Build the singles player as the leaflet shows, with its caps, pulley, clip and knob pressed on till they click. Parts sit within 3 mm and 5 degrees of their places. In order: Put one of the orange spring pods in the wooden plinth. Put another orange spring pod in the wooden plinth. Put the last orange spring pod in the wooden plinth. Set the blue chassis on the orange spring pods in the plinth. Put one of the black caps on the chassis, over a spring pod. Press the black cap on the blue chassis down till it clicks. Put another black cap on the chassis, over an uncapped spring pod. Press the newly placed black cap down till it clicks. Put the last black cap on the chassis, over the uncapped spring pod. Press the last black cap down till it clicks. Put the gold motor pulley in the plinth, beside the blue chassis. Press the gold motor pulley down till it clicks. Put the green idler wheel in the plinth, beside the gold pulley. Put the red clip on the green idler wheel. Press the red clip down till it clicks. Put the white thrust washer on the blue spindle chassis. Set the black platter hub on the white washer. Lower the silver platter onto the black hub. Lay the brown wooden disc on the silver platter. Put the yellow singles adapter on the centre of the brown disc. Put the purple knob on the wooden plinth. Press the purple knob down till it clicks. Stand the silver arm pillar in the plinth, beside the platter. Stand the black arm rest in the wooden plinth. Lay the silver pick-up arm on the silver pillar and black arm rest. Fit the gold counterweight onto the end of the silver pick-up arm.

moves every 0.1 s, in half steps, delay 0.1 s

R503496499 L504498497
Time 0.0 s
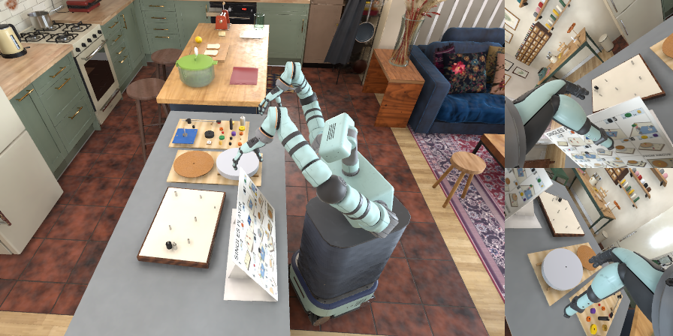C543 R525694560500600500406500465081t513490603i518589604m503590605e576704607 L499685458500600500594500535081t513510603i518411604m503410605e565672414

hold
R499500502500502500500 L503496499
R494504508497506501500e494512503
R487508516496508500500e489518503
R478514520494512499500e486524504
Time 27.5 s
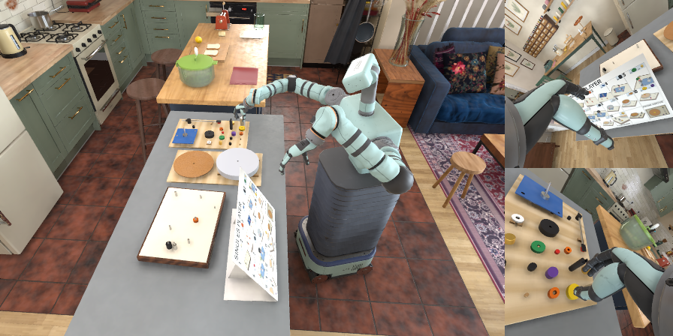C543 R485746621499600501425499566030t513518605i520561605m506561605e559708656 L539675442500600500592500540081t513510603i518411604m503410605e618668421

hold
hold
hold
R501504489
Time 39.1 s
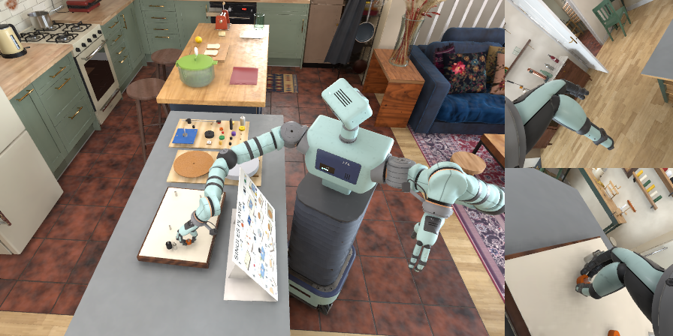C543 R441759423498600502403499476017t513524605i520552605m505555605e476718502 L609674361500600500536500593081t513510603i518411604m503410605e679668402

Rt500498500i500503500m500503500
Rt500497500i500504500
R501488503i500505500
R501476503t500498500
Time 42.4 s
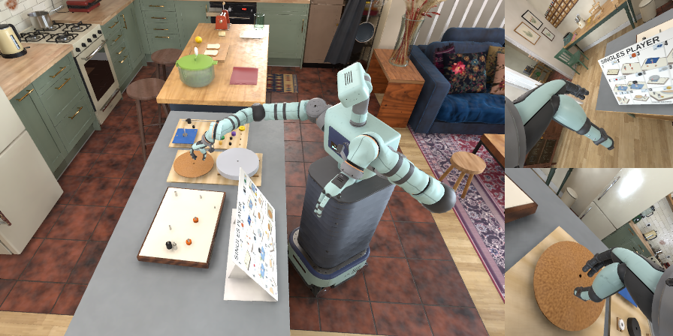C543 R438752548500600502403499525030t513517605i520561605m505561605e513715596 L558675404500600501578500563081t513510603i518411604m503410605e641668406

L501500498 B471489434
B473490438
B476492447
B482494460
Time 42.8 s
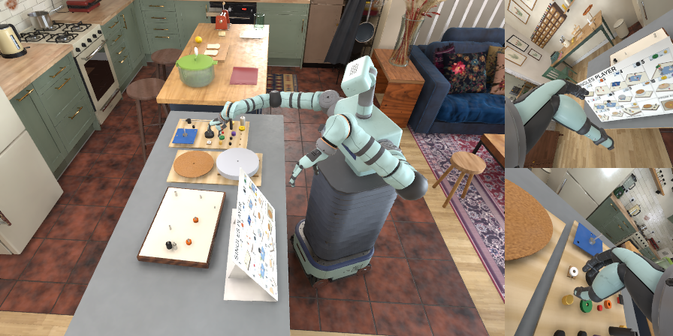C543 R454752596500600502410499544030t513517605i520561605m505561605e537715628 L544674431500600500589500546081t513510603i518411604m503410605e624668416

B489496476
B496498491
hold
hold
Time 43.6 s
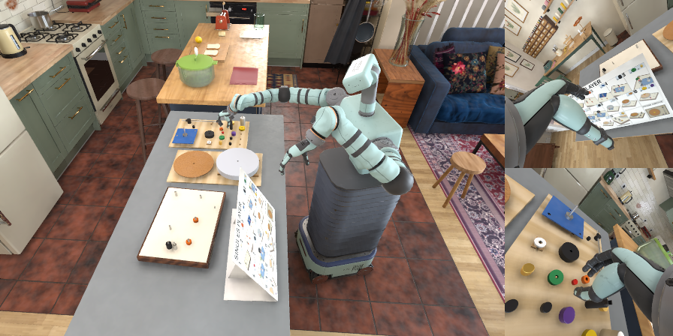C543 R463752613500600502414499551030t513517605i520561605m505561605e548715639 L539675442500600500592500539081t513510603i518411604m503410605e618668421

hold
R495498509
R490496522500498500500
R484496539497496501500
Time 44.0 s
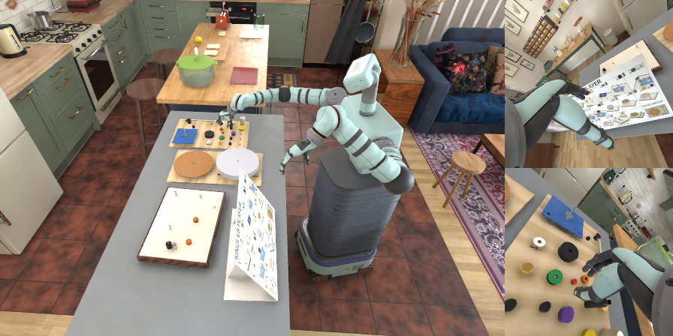C543 R463752614500600502414499551030t513517605i520561605m505561605e548715639 L539675442500600500592500539081t513510603i518411604m503410605e618668421

R478498549497496501500
R477508551499496502500
R478520545499496502500
R487530529
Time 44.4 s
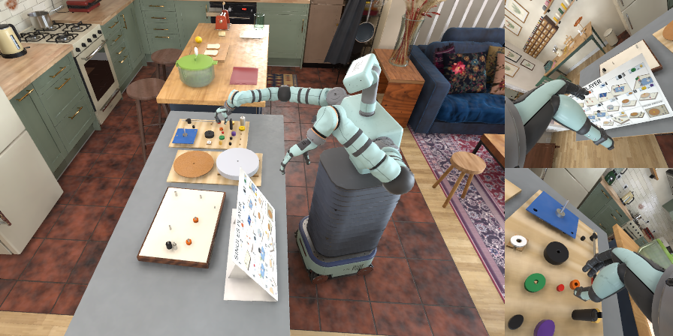C543 R458753624500600501412500548031t513517605i520561605m505561605e548714639 L539674442500600500592500539081t513510603i518411604m503410605e618668421

R495530513499498502500
R501524503
R504514500
R504506500
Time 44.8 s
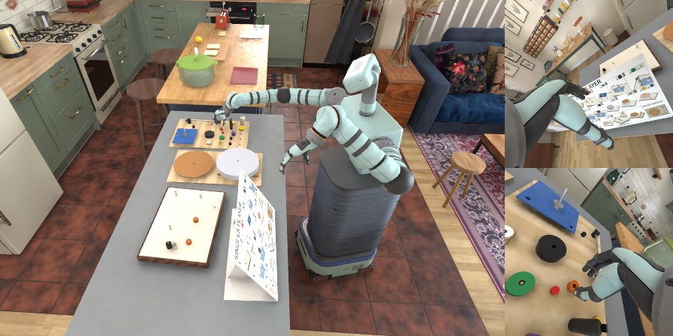C543 R455759628500600500412500547031t513517605i520561605m505561605e548717639 L539675442500600500592500539081t513510603i518411604m503410605e618668421

hold
hold
hold
R502510501
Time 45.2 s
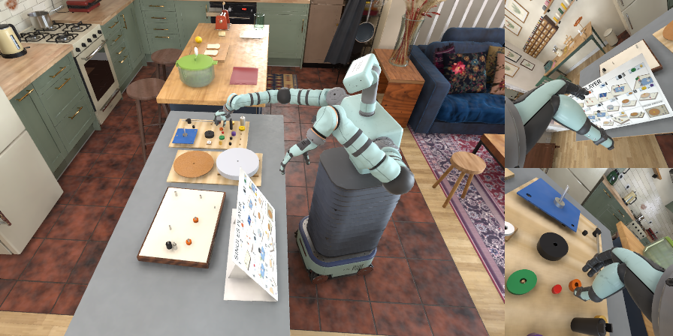C543 R455761628500600500412500547031t513517605i520561605m505561605e548717639 L539674442500600500592500539081t513510603i518411604m503410605e618668421

R504524502
R504524502
R504520500t500504500i500497500m500498500
R503512499t500506500i500495500m500496500
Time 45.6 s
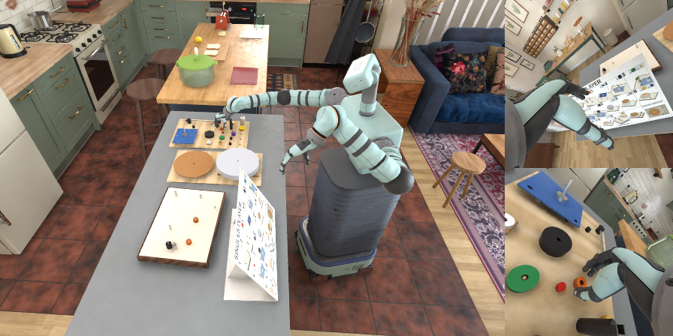C543 R455766628500600500412500547030t513518605i520560605m505561605e549719638 L539674442500600500592500539081t513510603i518411604m503410605e618668421

R503502499i500495500m500496500
Rt500505500i500495500m500496500
Rt500504500i500495500m500496500
Rt500504500i500495500m500496500
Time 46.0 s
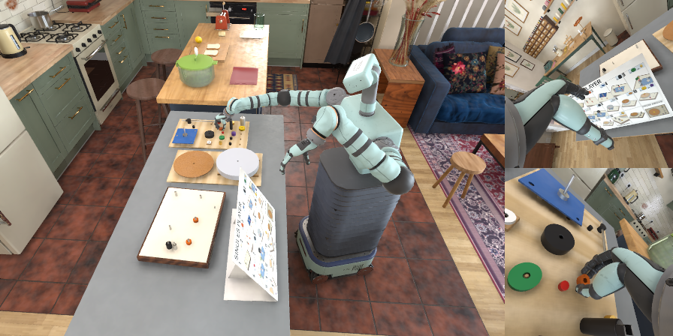C543 R455767628500600500412500547019t513524605i520554605m505556605e549720638 L539674442500600500592500539081t513510603i518411604m503410605e618668421

Rt500499500i500495500m500501500
Rt500503499i499499500m500499500
Rt500507498i499499499m500498499
R503494499t500506498i499500499
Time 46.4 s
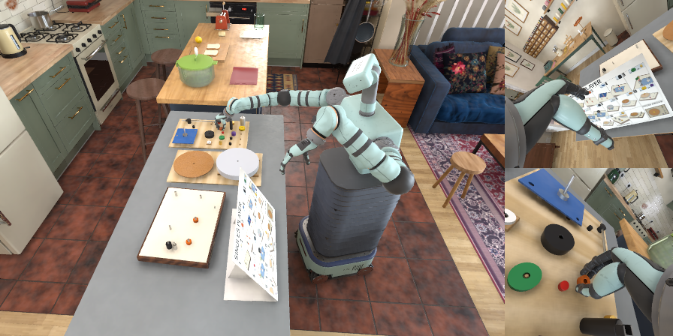C543 R455767628500600500412500547017t513524605i520551606m505555605e549720638 L539674442500600500592500539081t513510603i518411604m503410605e618668421

R503490499t500505499i500498499m500497499
R502480501
R504468502
R503450499501502498500
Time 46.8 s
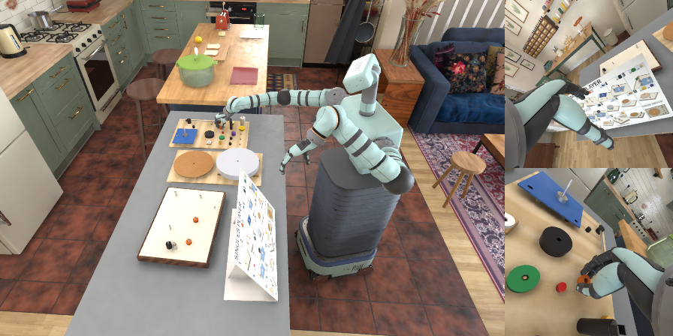C543 R455764628500600500412500547015t513525604i520551605m505555605e549719638 L539674442500600500592500539081t513510603i518411604m503410605e618668421

R499432497501504498500
R494418490500506500500
R484412483500506500500
R474428472500506500500
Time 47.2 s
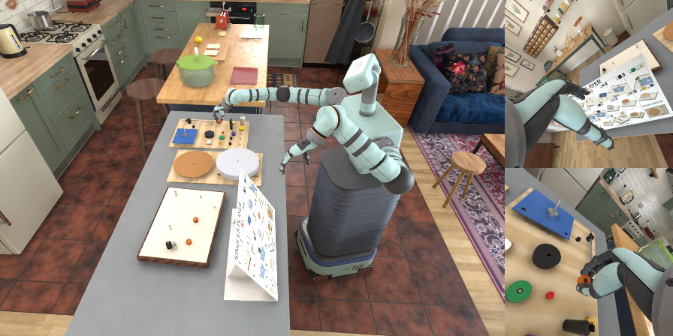C543 R454749627500600500413500550015t513525604i520551605m505555605e547714637 L539674442500600500592500539081t513510603i518411604m503410605e618668421

R469452465500506500500
R473474470
R482488479t500505499
R492494489m500496499
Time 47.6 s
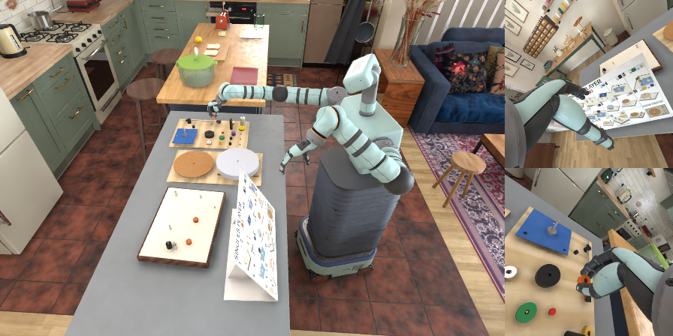C543 R447741620501600500415501552015t513525604i520551605m505555605e540706624 L539675442500600500592500539081t513510603i518411604m503410605e618668421

Rt500504499m500497499
hold
L504496502
hold
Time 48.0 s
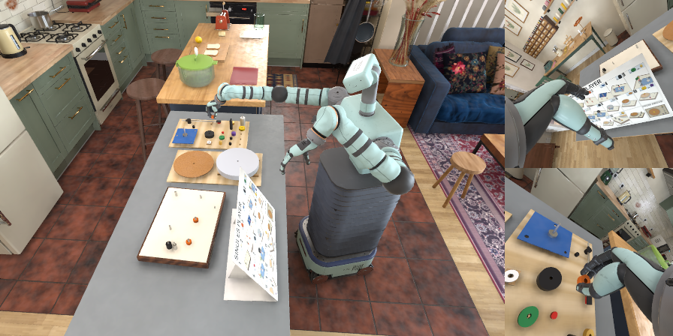C543 R446740619500600500415500552015t513525604i520551605m505555605e540705621 L539674442500600500592500539081t513510603i518411604m503410605e618668421

hold
hold
R506496501
hold
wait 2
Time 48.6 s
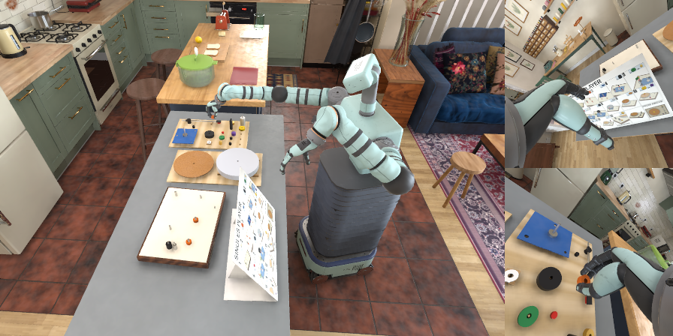C543 R446741619500600500415500552015t513525604i520551605m505555605e540705621 L539674442500600500592500539081t513510603i518411604m503410605e618668421

B501500504
B505500515
B511501531
B516501545
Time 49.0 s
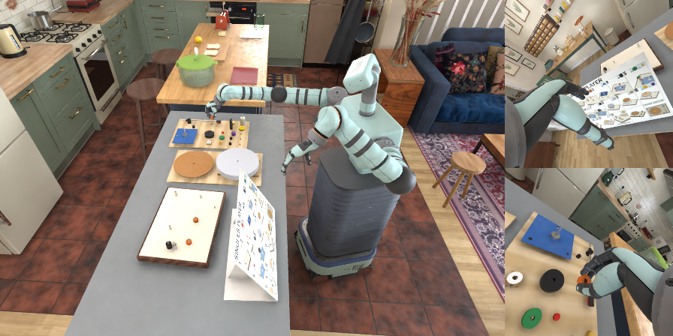C543 R444740615500600500414500551015t513525604i520551605m505555605e537705619 L541674440500600500591500541081t513510603i518411604m503410605e620668420

B520502556
B522503564
B523503567
B523502565
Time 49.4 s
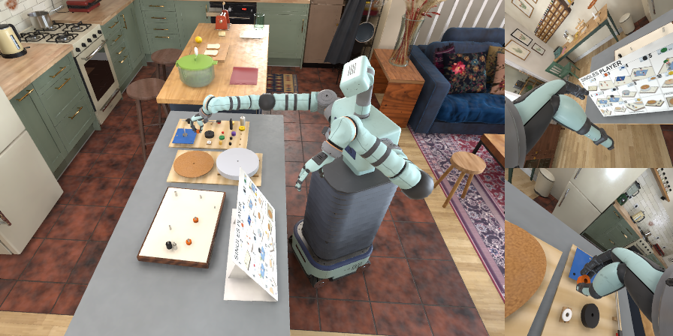C543 R428741578501600500407501536015t513525604i520551605m505555605e519705597 L551675422500600500583500556081t513510603i518411604m503410605e633668415

B521502559
B517501549
B512501535
R506496506 B506501519
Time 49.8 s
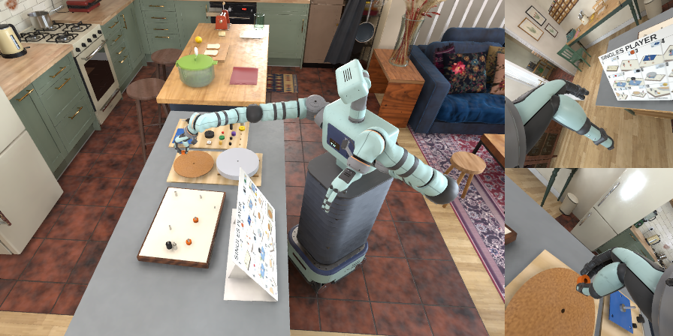C543 R417741536501600500402500518015t513525604i520551605m505555605e504705572 L567675404500600501572500570081t513510603i518411604m503410605e649668412

B503500510
B505498516
B510496531
R498502499500502500500 B515495545
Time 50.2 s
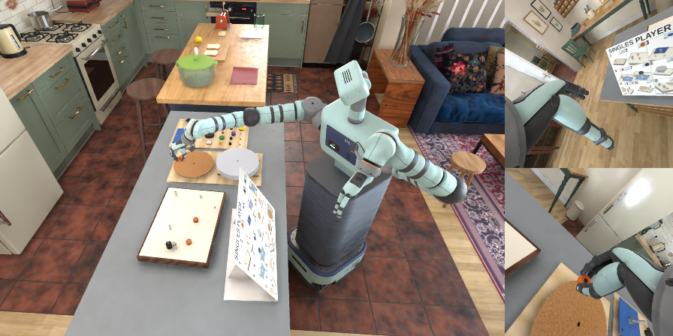C543 R416740524500600500401500513015t513525604i520551605m505555605e500705564 L574674400499600500568500573081t513510603i518411604m503410605e654668412

B519494556
B521493564
B522493567
B522493565
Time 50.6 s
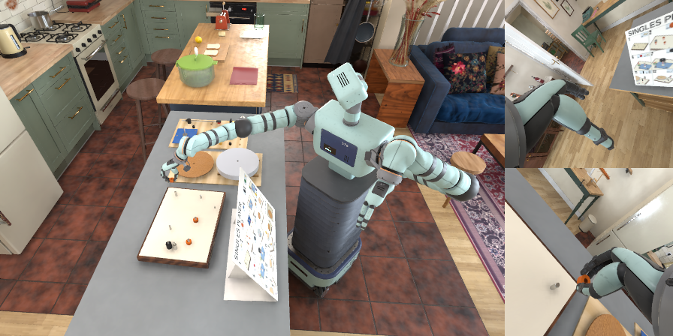C543 R413741486500600500400500497015t513525604i520551605m505555605e490705539 L589675390500600501555500584081t513510603i518411604m503410605e666668416

R508494506 B519494558
B515495548
B511497534
R504494505 B506498518
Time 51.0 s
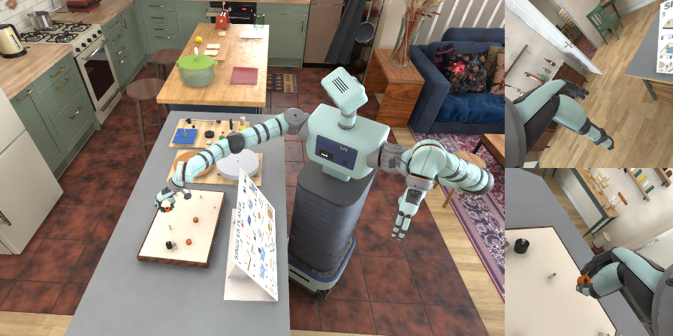C543 R418741446500600500402500479015t513525604i520551605m505555605e484705513 L608675383500600500539500592081t513510603i518411604m503410605e680668423

hold
hold
hold
hold
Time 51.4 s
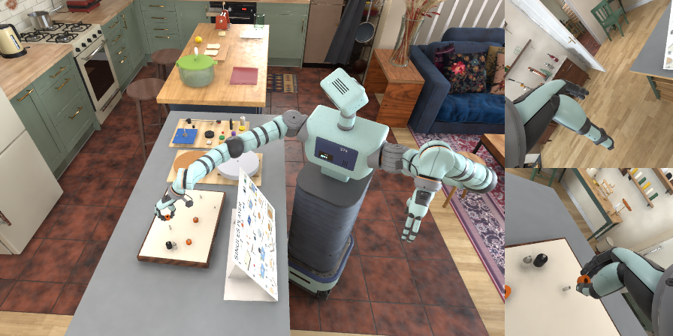C543 R420740439500600500403500476015t513525604i520551605m505555605e483705508 L612674383500600500536500593081t513510603i518411604m503410605e682668424

hold
hold
hold
hold
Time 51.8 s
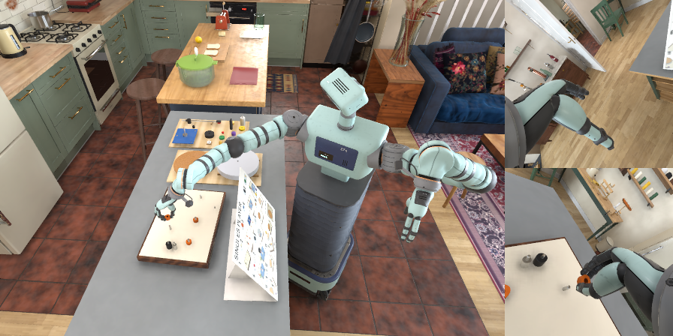C543 R420741439500600500403500476015t513525604i520551605m505555605e484705507 L611675382500600500536500593081t513510603i518411604m503410605e682668424

R501508507i500499500
R495522509
R496532507
R500538504
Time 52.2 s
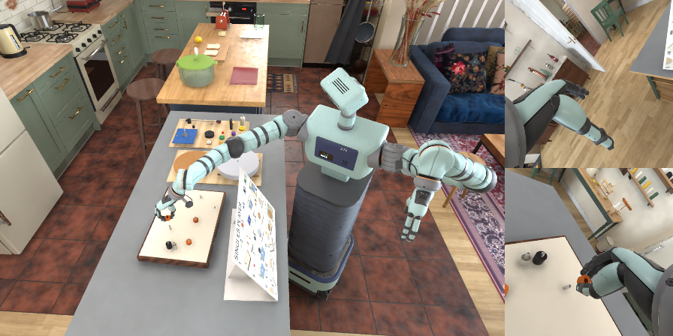C543 R419743440500600500403500476015t513525604i521551605m505555605e483706508 L612674383500600500536500593081t513510603i518411604m503410605e682668424

R503530504
R503516504
R503508504
hold
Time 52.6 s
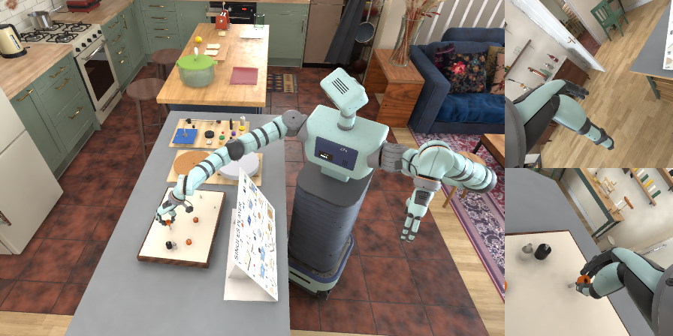C543 R419750440500600500403500476015t513525604i521551605m505555605e484710508 L611674382500600500536500593081t513510603i518411604m503410605e682668424

hold
hold
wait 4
R506496501
R507498499501500503500
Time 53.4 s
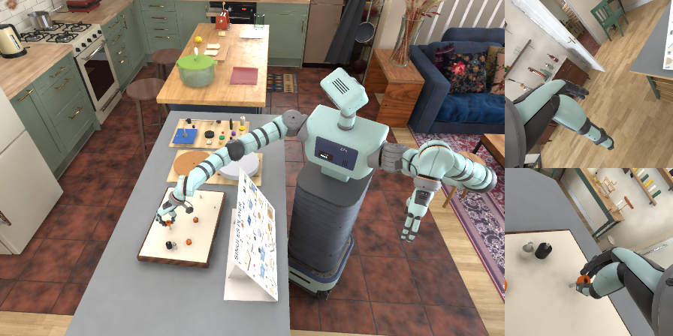C543 R419751440500600500403500476015t513525604i521551605m505555605e484710508 L612674382500600500536500593081t513510603i518411604m503410605e682668424

R507500499
R505502503502500501500
R503504504
R503504504
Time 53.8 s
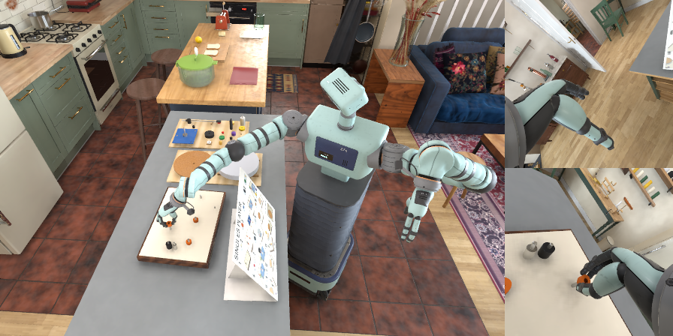C543 R419752439499600501403499476015t513525604i521551605m505555605e484710507 L612674382500600500536500593081t513510603i518411604m503410605e682668424

R503504504
R503506504
R503504504
R503500504
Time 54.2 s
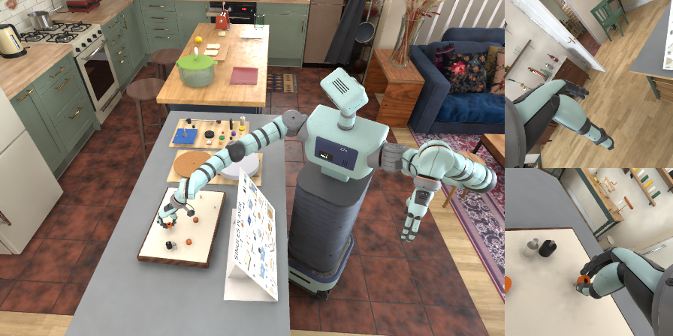C543 R419754439499600501403499476015t513525604i521551605m505555605e484711507 L612674382500600500536500593081t513510603i518411604m503410605e682668424

hold
hold
R504504502
R504510502
R503514504502500501500
